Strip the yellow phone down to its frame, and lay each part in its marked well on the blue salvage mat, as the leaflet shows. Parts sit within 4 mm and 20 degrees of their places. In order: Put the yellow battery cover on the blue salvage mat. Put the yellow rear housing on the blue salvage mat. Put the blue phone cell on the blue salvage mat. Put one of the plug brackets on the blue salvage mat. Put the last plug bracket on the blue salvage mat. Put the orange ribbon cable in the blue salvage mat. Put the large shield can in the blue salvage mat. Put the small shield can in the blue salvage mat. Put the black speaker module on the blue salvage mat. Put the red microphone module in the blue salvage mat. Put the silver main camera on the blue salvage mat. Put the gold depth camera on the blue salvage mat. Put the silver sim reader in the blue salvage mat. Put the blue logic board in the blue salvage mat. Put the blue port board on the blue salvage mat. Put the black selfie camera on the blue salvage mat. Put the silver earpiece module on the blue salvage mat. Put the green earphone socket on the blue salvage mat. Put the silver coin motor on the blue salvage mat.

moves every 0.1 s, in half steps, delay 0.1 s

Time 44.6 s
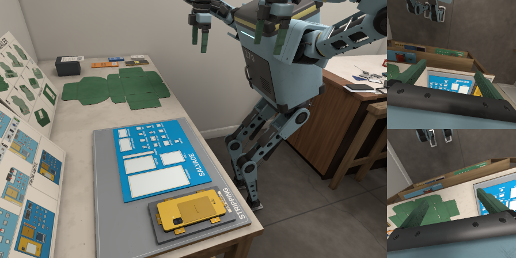C536 R510570488499600501527501404110e505528563 L561554436500600500527500404110e628518401

hold
B500501498
B499504494
B498509488
B497513482
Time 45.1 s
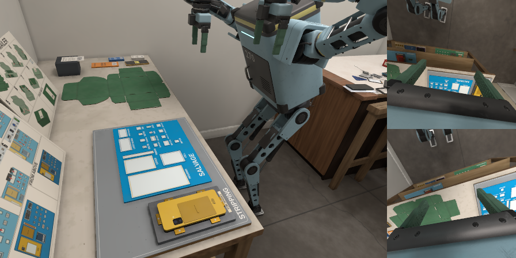C536 R510570488499600501526501403110e505528563 L561554436500600500526500404110e627518400

B497517476
B497521470
B496525465
B495528461
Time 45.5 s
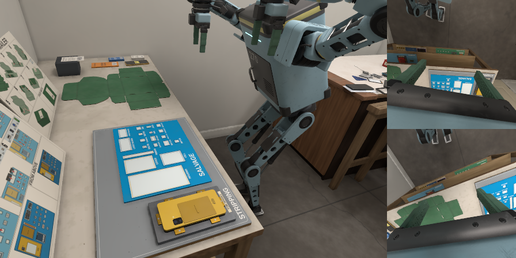C536 R510570489499600501519501402110e511528564 L557554433500600500520500402110e621518393

B495530457
B495533454
B494535451
B494536448
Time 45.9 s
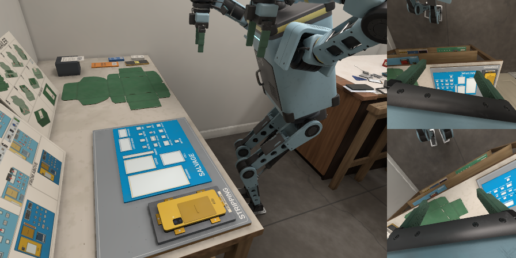C536 R510570489499600501504501400110e521528564 L549554427500600500505500400110e608518380

B494537447
B494538447
B495538447
B495537447
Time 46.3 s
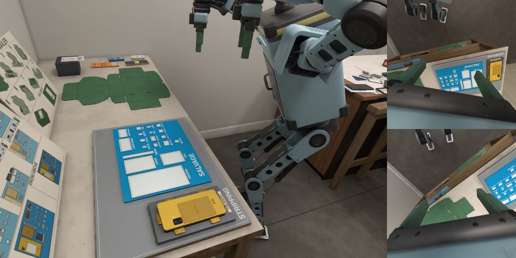C536 R511570490499600501490501400110e533528562 L540554423500600500491500400110e589518367

B494536448
B494534451
B495533454
B495530457
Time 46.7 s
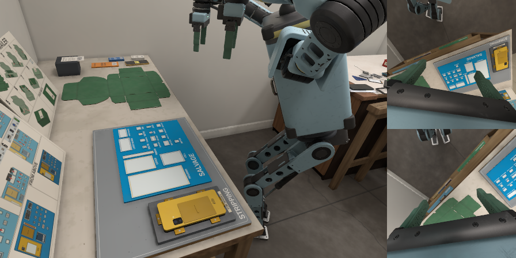C536 R511570491500600501475501403110e544528559 L529554420500600500475500403110e569518357

B495527461
B496524466
B497521470
B497517476
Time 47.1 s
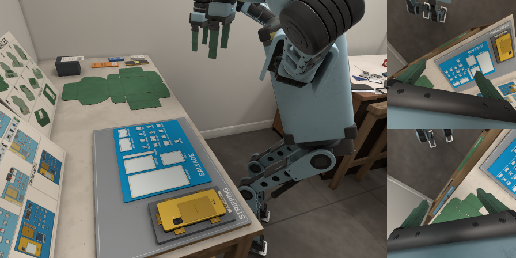C536 R511570492500600501462501407110e553528555 L520554419500600500463500407110e553518351

B497513482
B498509488
B499504493
hold
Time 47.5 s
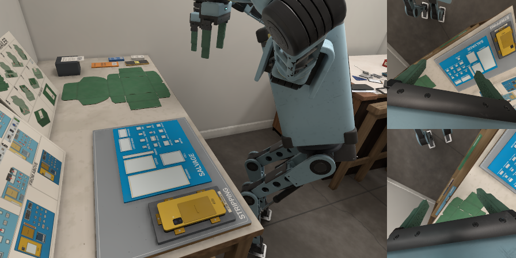C536 R511570492500600501458501409110e557528552 L517554418500600500458500409110e545518349

hold
hold
hold
L500502496500500500460
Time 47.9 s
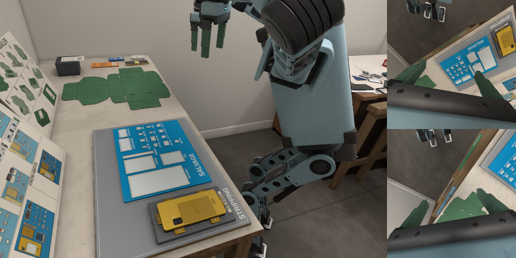C536 R512570492500600501457501410110e557528552 L517554419500600500458500409110e544518349

L498512478500494496460
L496526459500490491460
L493538439500486488460e497572461
L492542429498482487460e507576460
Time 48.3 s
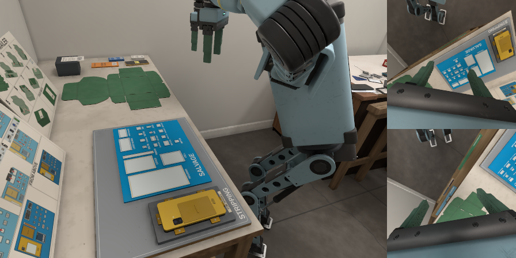C536 R512570492500600501457501410110e557528552 L516558413505600500463502407070e543524346

L495536440499484490471e508568470
L498528455499488493500e498566478
L498524462499490493500e497558485
L496524463498490492500e510536487
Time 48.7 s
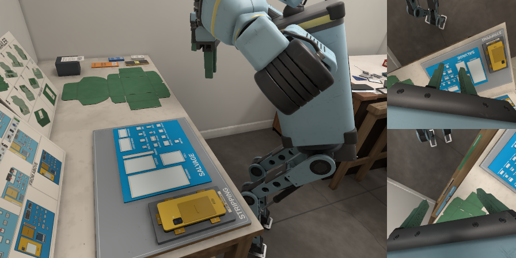C536 R512570492500600501457501410110e557528552 L515566401512599501473504404034e544540339

L495526460498490492500e536504486
L495532451499488490500e569468484
L497538441500484488500e585446488
L496544431500482488500e582440498
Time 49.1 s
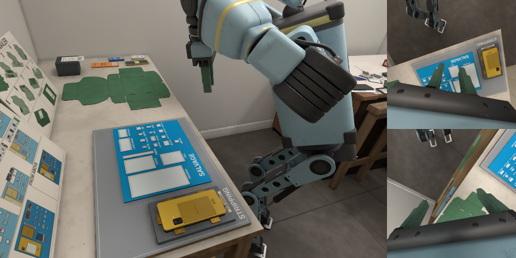C536 R512570492500600501457501410110e557528552 L514571393518598502480505402034e552542336

L493552423499480486500e564456502
L492558417498478483500e538480501
L490560416500478484500
L490562416499478486500
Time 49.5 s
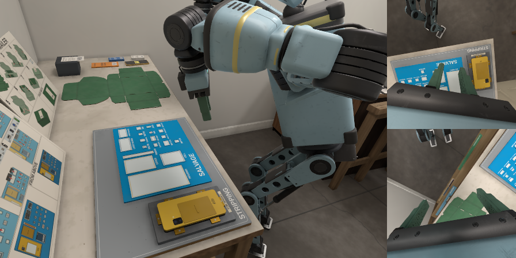C536 R512570492500600501457501410110e557528552 L513583376529596505496506400034e565533335

L492564417497478485500
L494566418498478483500
L490568421498478483500
L490568425497478485500
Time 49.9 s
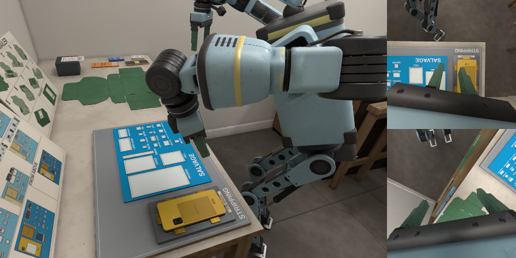C536 R512570492500600501457501410110e557528552 L512599355541591511516505401034e565534335

L492568433499480486500
L494564446500482488500
L495558460499486490500
L496548475499490490500
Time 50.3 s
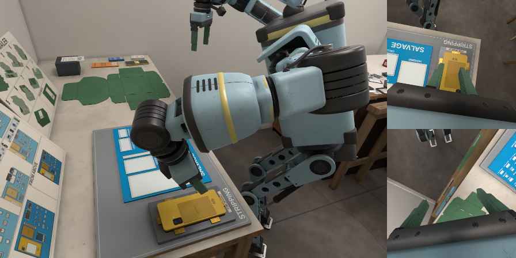C536 R512570492500600501457501410110e557528552 L511613341548586518531502405034e558539335

L496536486499492493500
L499522495499494497500
hold
hold
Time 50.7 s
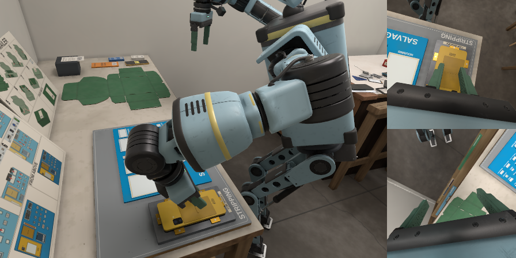C536 R512570492500600501457501410110e557528552 L511619338551584520536500407034e553543335

L500500500
hold
L501506498498502499500
L502518492499504497500
L503526490500504496500
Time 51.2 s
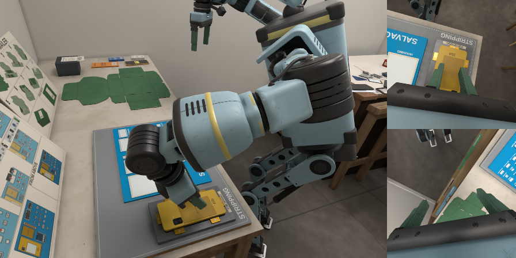C536 R512570492500600501457501410110e557528552 L511620338551584519536500407034e553543335

L502524497
L499518502
L499512502
L500508500
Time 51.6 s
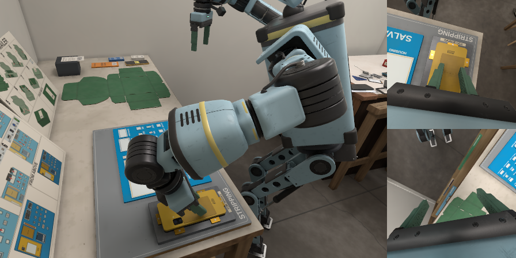C536 R512570492500600501457501410110e557528552 L511625337553583519534499406034e551545335

hold
hold
L500504500500500500466
hold
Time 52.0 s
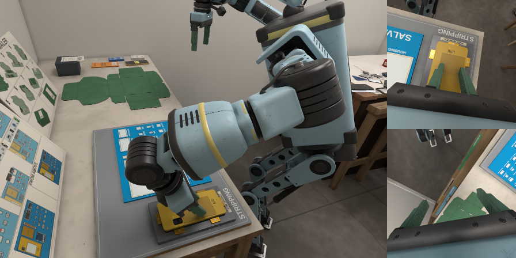C536 R512570492500600501457501410110e557528552 L511625337553583518534499406033e551545335

hold
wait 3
L500494500
L498482503
L488474514
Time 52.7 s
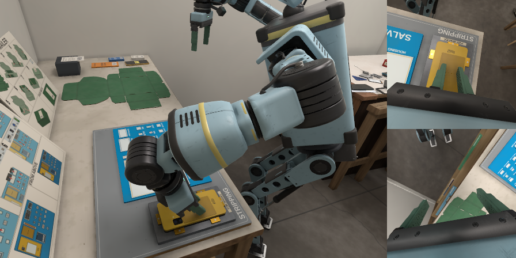C536 R512570492500600501457501410110e557528552 L511625337553583518534499406025e551545335

L473476526
L458484541500502500500
L447492553
L439498562
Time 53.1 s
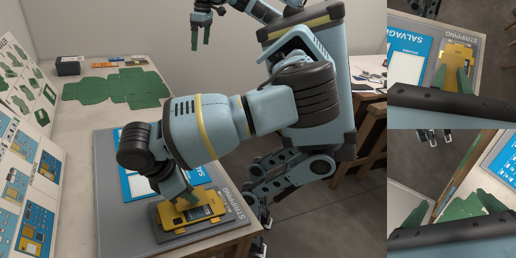C536 R512570492500600501457501410110e557528552 L505620343553583518534499406025e549547335

L436500565
L435504566499500502500
L433506565
L433508565
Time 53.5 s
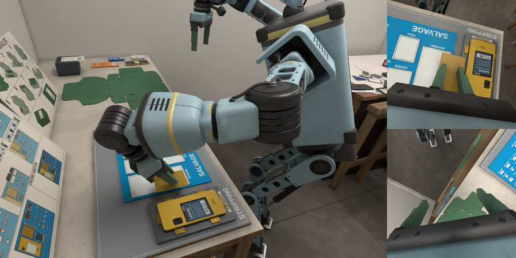C536 R512570492500600501457501410110e557528552 L492621357552583518534499406025e538558339

L435512566
L438514564e441548547
L442516557
L453516547
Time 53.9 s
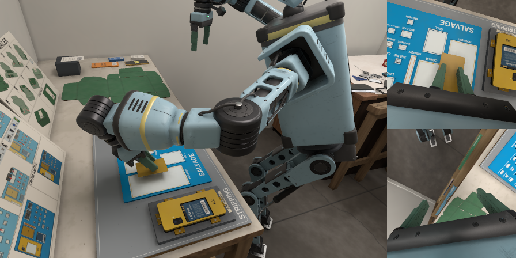C536 R512570492500600501457501410110e557528552 L477623371553583518534499406025e524572348

L466518536
L475518523
L485518514
hold
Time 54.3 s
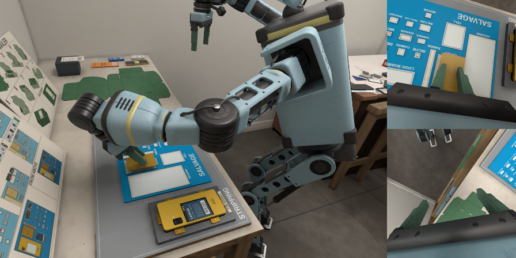C536 R512570492500600501457501410110e557528552 L469627379552583517534498406025e516577356

L499504502
hold
hold
L500506500499500502500
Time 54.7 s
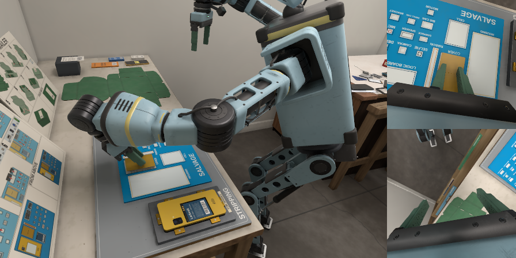C536 R512570492500600501457501410110e557528552 L468628380552584517534499406025e515578357

L498512499499498502500
hold
hold
hold
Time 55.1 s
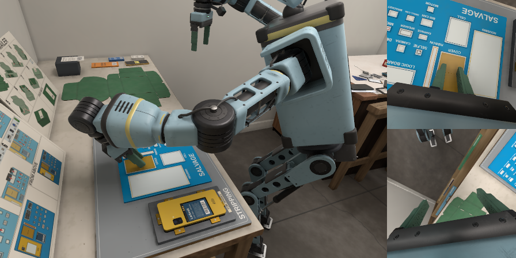C536 R512570492500600501457501410110e557528552 L468630380551584517534498406025e516578357

L500500500500500500510
L500500500500500500507
hold
hold
L500494500
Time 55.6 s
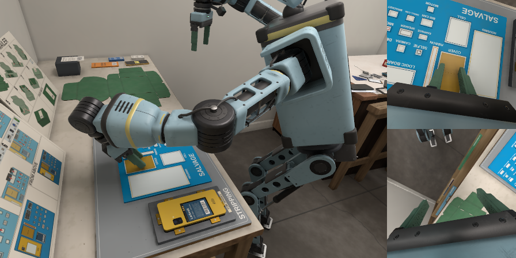C536 R512570492500600501457501410110e557528552 L468630380551584517534498406032e516578357

L500482500
L508474491498500503500
L522472478497500510500
L537476459494500515540
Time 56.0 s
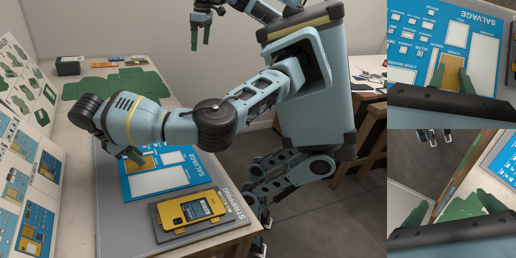C536 R512570492500600501457501410110e557528552 L468626379550585517534498406032e517577356

L552482442494500519540
L562486432492500523540
L568490426491500525540
L571496423491500527527e609396454
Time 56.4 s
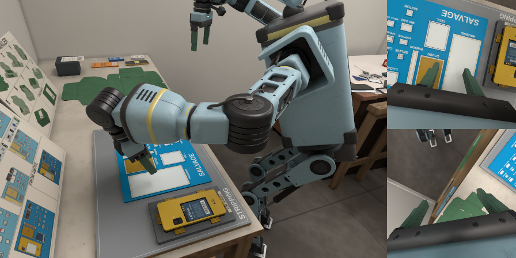C536 R512570492500600501457501410110e557528552 L479622368538592512534498406062e533564341

L572500422491500527500e613406468
L570502422492500526500e607418482
L563506425493500524500
L554510437493500521500
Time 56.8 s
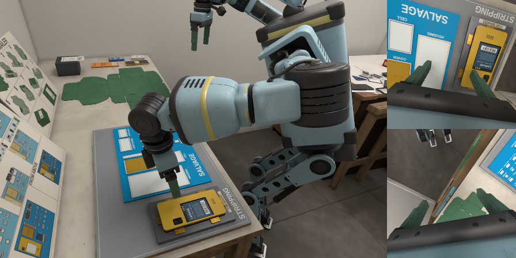C536 R512570492500600501457501410110e557528552 L494622350518598505534499406089e556543334

L545510450492500518500
L533514462495500513500
L521516475497500510500
L510514487
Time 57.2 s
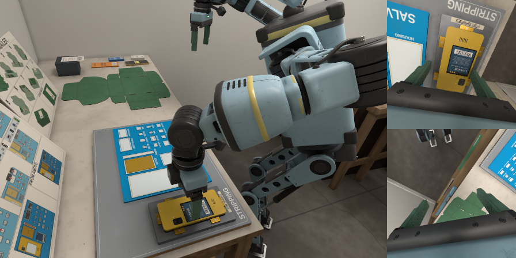C536 R512570492500600501457501410110e557528552 L505624339504600500534499406089e571534334

L504506498499500502500
hold
hold
hold
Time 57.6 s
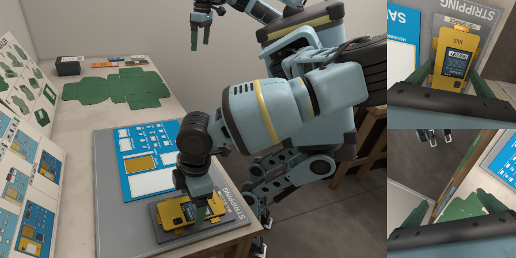C536 R512570492500600501457501410110e557528552 L506626337502600499534499406089e573534334

L499508497499500502500
L498514499
L498510499
hold
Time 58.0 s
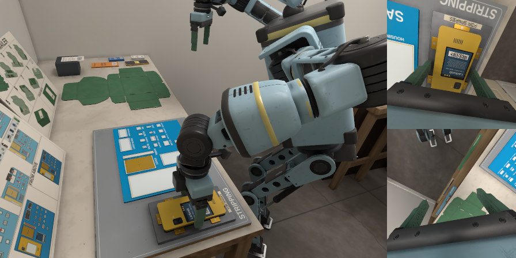C536 R512570492500600501457501410110e557528552 L506628337501600499534499406089e573534334

hold
L500500500500500500478
hold
hold
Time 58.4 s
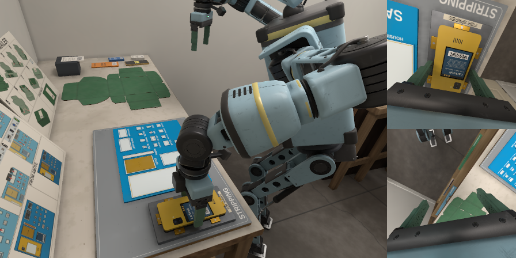C536 R512570492500600501457501410110e557528552 L506628337501600499534499406078e572534334

hold
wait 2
L500490500
L499478502
L487470515
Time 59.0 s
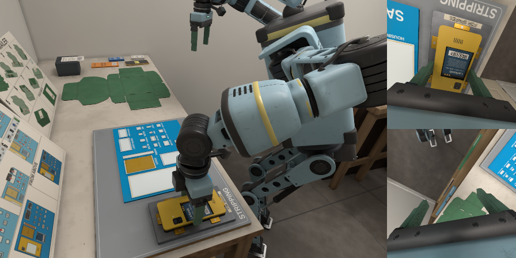C536 R512570492500600501457501410110e557528552 L506626337501600499534499406077e573534334

L470472533e485506498
L453484554e464518495
L441496568e445526496
L436506572e432534498
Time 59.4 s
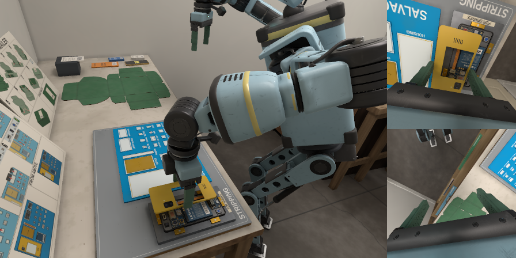C536 R512570492500600501457501410110e557528552 L498622346501600499534499406077e569535334

L437514570e431544500
L445518561499500502500e439544502
L457522547e449536505
L473522531
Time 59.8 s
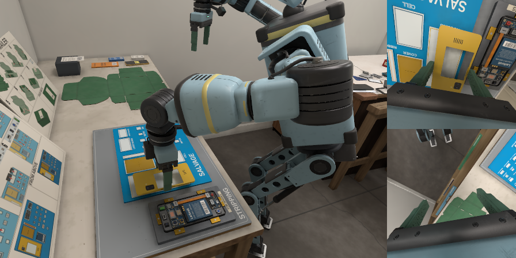C536 R512570492500600501457501410110e557528552 L485625360501600498534498406077e555544334

L486520517
L494512506
L499506502
hold
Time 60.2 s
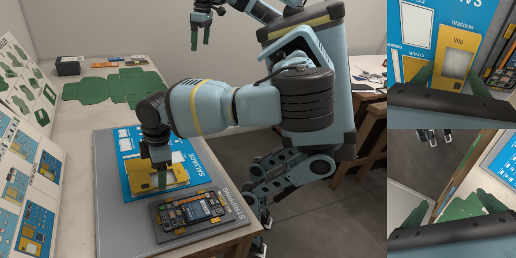C536 R512570492500600501457501410110e557528552 L482629363500600498534498406077e549548335

hold
L500508500
L498516499
hold
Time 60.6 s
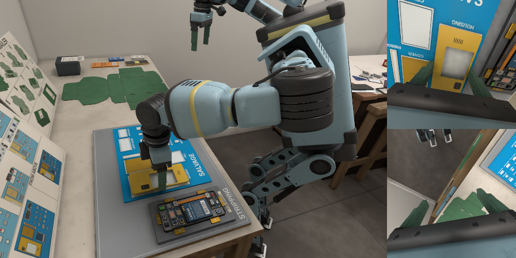C536 R512570492500600501457501410110e557528552 L482630363500600498534498406077e549548335

hold
hold
L500500500500500500510
L500500500500500500507
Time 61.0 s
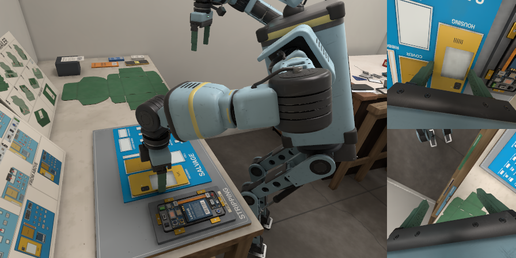C536 R512570492500600501457501410110e557528552 L482631363500600498534498406078e548548335

hold
hold
L500494500
L500484500
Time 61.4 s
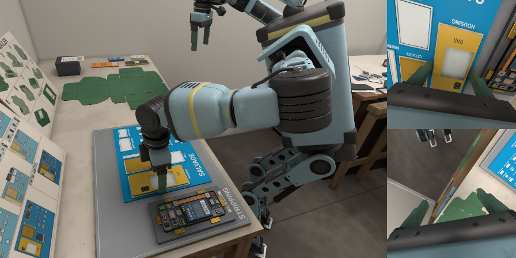C536 R512570492500600501457501410110e557528552 L482631363500600498534498406084e548548335

L501476498503492499500
L505478496506482497500
L510482490510474494488
L516486484512468495500
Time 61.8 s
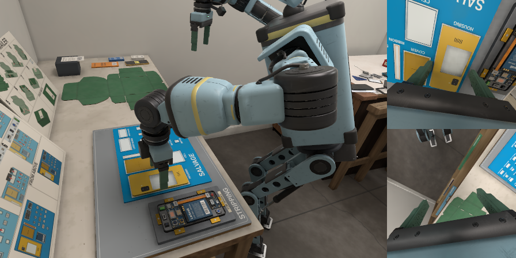C536 R512570492500600501457501410110e557528552 L483626363502600502542501409082e550547335

L521486480512466495500
L523488476512464495500
L524490474513464494500
L526492475513464494500
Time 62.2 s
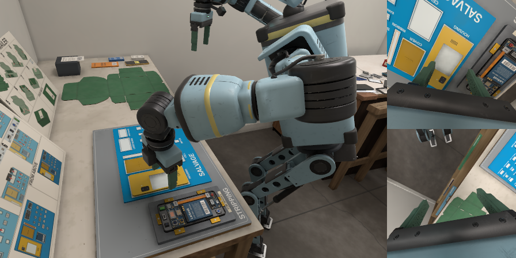C536 R512570492500600501457501410110e557528552 L488623358504599511565506424072e555543334

L526492475513464494500
L527492474512464495500
L525494473512464495500e534492496
L527496474513464494500
